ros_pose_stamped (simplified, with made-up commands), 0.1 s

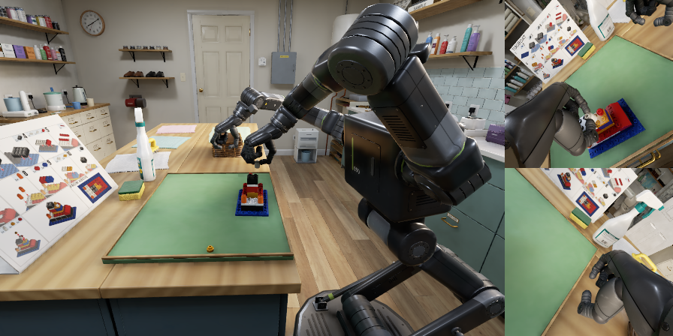R 512 -295 113, 4 1 -100, 99 10 4, 12, tips 18 28 106, 17 66 107, 6 43 74, -10 40 66, -21 39 60. L 419 -57 131, 4 0 -100, -99 16 -4, 4, tips 18 -33 106, 18 -59 108, 6 -45 63, -10 -43 56, -22 -42 51. Base. Camera 513 646 392, -11 -93 -35, -99 11 1
right_pose: {position: {x: 0.5123, y: -0.2955, z: 0.1130}, orientation: {x: 0.669, y: 0.743, z: 0.015, w: 0.012}}
right_gripper: {position: 0.0124}
right_thumb: {thumb_x: 0.0175, thumb_y: 0.0275, thumb_z: 0.1059}
right_index: {index_x: 0.0173, index_y: 0.0664, index_z: 0.1075}
right_middle: {middle_x: 0.0065, middle_y: 0.0435, middle_z: 0.0744}
right_ring: {ring_x: -0.0099, ring_y: 0.0401, ring_z: 0.0659}
right_little: {little_x: -0.0211, little_y: 0.0391, little_z: 0.0595}
left_pose: {position: {x: 0.4187, y: -0.0575, z: 0.1306}, orientation: {x: -0.650, y: 0.760, z: -0.013, w: 0.013}}
left_gripper: {position: 0.0037}
left_thumb: {thumb_x: 0.0181, thumb_y: -0.0332, thumb_z: 0.1061}
left_index: {index_x: 0.0181, index_y: -0.0588, index_z: 0.1081}
left_middle: {middle_x: 0.0063, middle_y: -0.0451, middle_z: 0.0625}
left_ring: {ring_x: -0.0097, ring_y: -0.0432, ring_z: 0.0558}
left_little: {little_x: -0.0219, little_y: -0.0415, little_z: 0.0512}
base: {forward: 0.0000, left: 0.0000, turn_left: 0.000}

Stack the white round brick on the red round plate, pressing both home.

right_pose: {position: {x: 0.5125, y: -0.2946, z: 0.1136}, orientation: {x: 0.669, y: 0.743, z: 0.015, w: 0.012}}
right_gripper: {position: 0.0127}
right_thumb: {thumb_x: 0.0174, thumb_y: 0.0281, thumb_z: 0.1057}
right_index: {index_x: 0.0171, index_y: 0.0664, index_z: 0.1075}
right_middle: {middle_x: 0.0065, middle_y: 0.0435, middle_z: 0.0746}
right_ring: {ring_x: -0.0100, ring_y: 0.0394, ring_z: 0.0654}
right_little: {little_x: -0.0208, little_y: 0.0392, little_z: 0.0593}
left_pose: {position: {x: 0.4170, y: -0.0642, z: 0.1125}, orientation: {x: -0.655, y: 0.755, z: -0.018, w: 0.013}}
left_gripper: {position: 0.0000}
left_thumb: {thumb_x: 0.0192, thumb_y: -0.0438, thumb_z: 0.1013}
left_index: {index_x: 0.0207, index_y: -0.0480, index_z: 0.1023}
left_middle: {middle_x: 0.0064, middle_y: -0.0443, middle_z: 0.0631}
left_ring: {ring_x: -0.0098, ring_y: -0.0435, ring_z: 0.0556}
left_little: {little_x: -0.0213, little_y: -0.0407, little_z: 0.0520}
base: {forward: 0.0001, left: -0.0001, turn_left: 0.000}
